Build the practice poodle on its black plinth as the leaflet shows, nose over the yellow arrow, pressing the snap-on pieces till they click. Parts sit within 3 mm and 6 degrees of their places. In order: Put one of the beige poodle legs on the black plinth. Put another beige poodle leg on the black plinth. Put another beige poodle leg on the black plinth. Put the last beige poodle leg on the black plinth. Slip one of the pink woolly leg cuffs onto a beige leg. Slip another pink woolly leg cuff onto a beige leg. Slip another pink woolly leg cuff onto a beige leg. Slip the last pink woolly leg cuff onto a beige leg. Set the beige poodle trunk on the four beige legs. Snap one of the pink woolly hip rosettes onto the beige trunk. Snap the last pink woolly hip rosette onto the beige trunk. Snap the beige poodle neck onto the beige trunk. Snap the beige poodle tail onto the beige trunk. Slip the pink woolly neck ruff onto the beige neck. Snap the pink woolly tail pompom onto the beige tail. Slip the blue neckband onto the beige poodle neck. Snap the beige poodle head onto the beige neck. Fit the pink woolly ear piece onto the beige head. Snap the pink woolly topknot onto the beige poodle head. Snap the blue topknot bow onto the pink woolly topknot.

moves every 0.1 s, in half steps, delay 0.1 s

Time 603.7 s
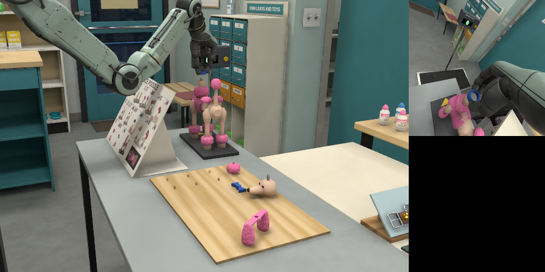C518 R503568647500600500547500588030t519529649i530579650m508578650r487552567e441563575

hold
hold
hold
R499508498
R499516498498500501500
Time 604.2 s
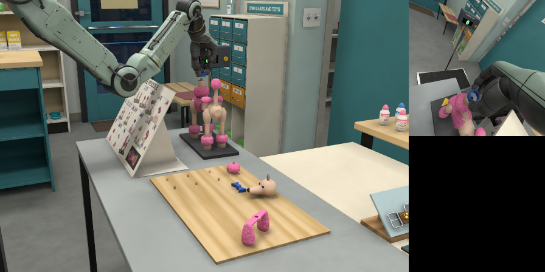C518 R504569647501600500547499588030t519529649i530579650m508578650r487552567e440564574

R500520500
R500518500
R500520500
R502522499
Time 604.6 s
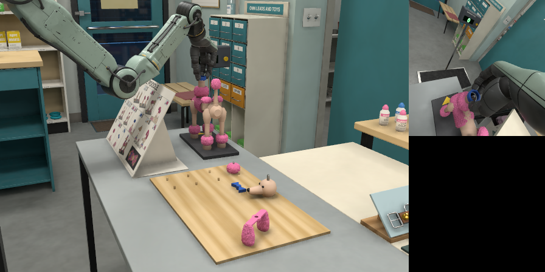C518 R503573646500600499547501588030t519529649i530579650m508578650r487552567e439565573

R500522500
R500520500
R500516500t501510498
R499514498
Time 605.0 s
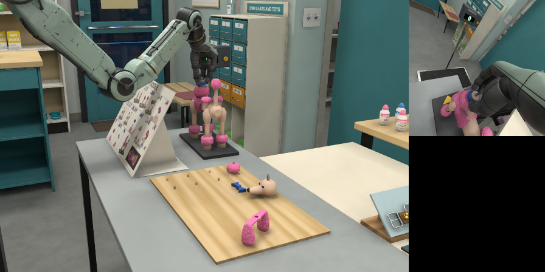C518 R504578646500600499547500588030t519529649i530579650m508578650r487552567e438567572

hold
R500502500
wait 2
R500500500t501508499i500496499m500496499
Rt500503500i500499500m500499500
Rt500499500i500501500m500501500
R500500500
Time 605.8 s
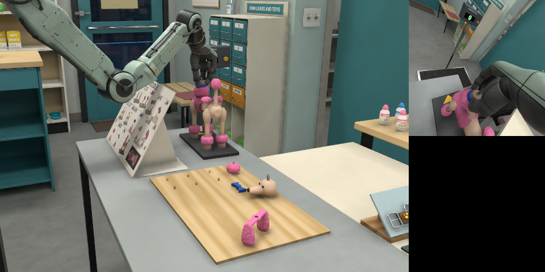C518 R503579646500600500547500588031t519528649i531579651m508578650r487552567e437568572

Rt500499500i500501500m500501500
Ri500501500m500501500
Rt500497500i500503500m500503500
R500490500
R500472500t500495500i500507500m500508500r500499503
R502450495t501493500i500509500m500510500r500499506
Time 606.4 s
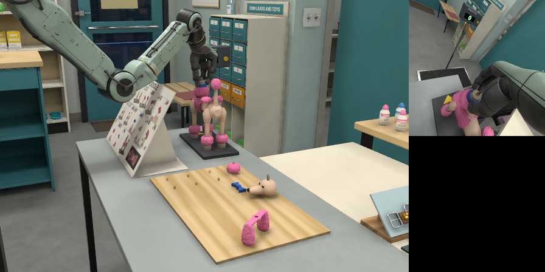C518 R503578646500600499547500588038t519525649i531583651m508582650r487552567e437568572

R504428489500498500500t501491500i500511500m500512500r500499506
R513424466t501491500i500509500m500510500r500499507
R527438429500496500500t500495500r500499506
R539458401501496502500t500499500r500498505
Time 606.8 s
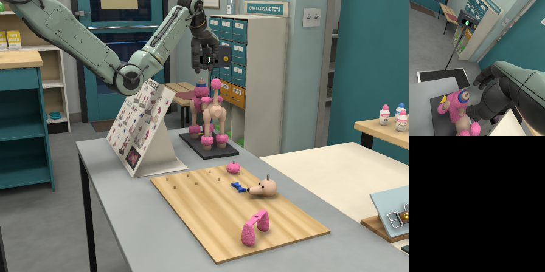C518 R506563641501600500546500589061t520515649i531595651m508595650r487550575e443563573

R544480388499496503500r500499503
R544498384499494503500
R544510384498494501500
R544518384498494501500
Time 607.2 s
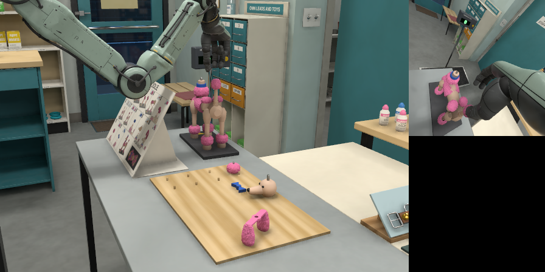C518 R515559616501600500543500590062t520515649i531596651m508597650r487548579e450562562

R542522384499494503500
R543528386498494501500
R542536389498494501500
R541542391500494500500
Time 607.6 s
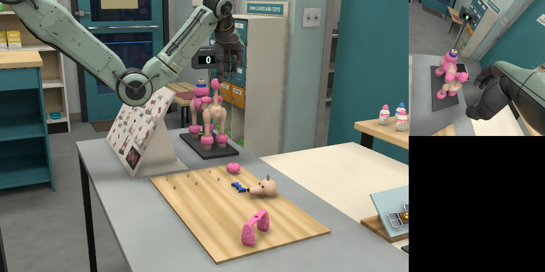C518 R524565591500600500538500592062t520515649i531596651m508597650r487549579e454564547

R540546394500494500500
R540548394498494501500
R541550396498494501500
R539554397500494500500
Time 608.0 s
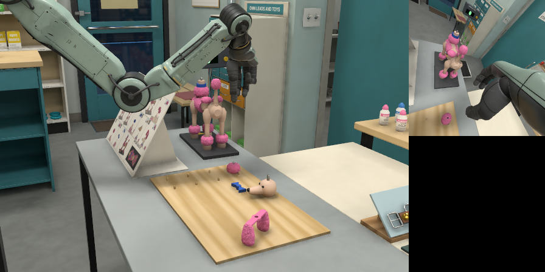C518 R533575567499600500534500594062t520515649i531596651m508597650r487549579e456565534

R537558398499494498500
R538560399497494499500
R539562401497494499500
R536562405499496498500
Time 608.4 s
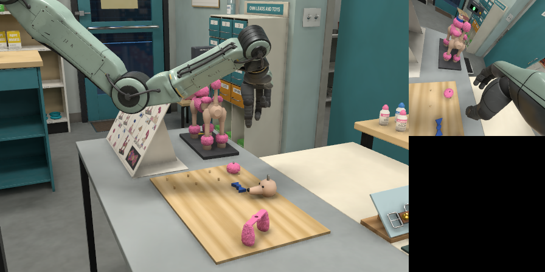C518 R542589544499600500529500596062t520515649i531596651m508597650r487549579e458562522

R532564411499496498500
R530564421499496498500
R527566433
R521564449497498499500
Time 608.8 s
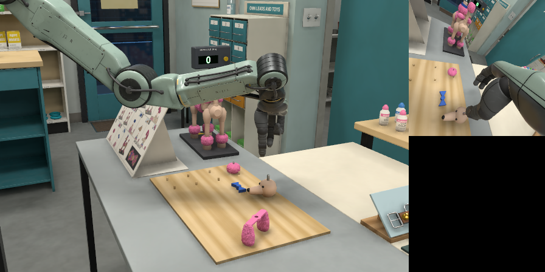C518 R549603525499600500525500597062t520515649i531596651m508597650r487549579e462556512

R511552471
R505534487
R501516497
R501502502499498498500
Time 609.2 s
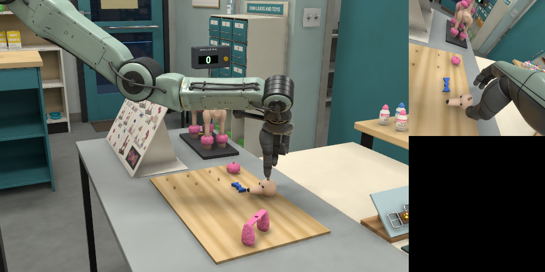C518 R551614519499600500525501597062t520515649i531596651m508597650r487549579e465551508

R501500502
hold
R500506500
R501522502
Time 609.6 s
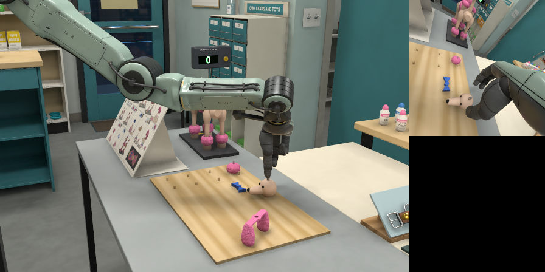C518 R551614519500600500524501597062t520515649i531596651m508597650r487549579e466551508

R501538502
R501548502
R502550499
R500544500
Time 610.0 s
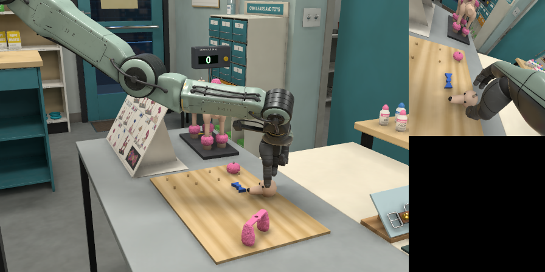C518 R551623519499600500524501597062t520515649i531596651m508597650r487549579e467548508

R500534500
R500518500
hold
hold
